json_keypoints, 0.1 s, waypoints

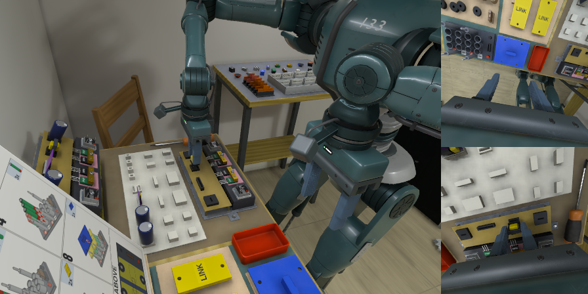R 424 -96 68, 0 0 -100, 0 -100 0, 27. L 329 274 216, 0 0 -100, 1 -100 0, 62. Base. Camera 609 520 534, -32 -76 -56, -94 35 6
{"right": {"points": [424.2, -95.7, 187.6, 424.3, -72.4, 67.6, 424.5, -119.2, 67.6]}, "left": {"points": [329.5, 274.4, 336.2, 329.5, 233.3, 216.2, 329.1, 315.5, 216.2]}, "base": [0.0, 0.0, 0.000]}

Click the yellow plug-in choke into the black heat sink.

{"right": {"points": [424.1, -94.8, 185.8, 424.9, -76.6, 65.7, 424.7, -114.8, 66.0]}, "left": {"points": [328.9, 273.3, 335.9, 329.7, 232.2, 215.9, 328.7, 314.5, 215.9]}, "base": [-0.2, -0.1, 0.000]}
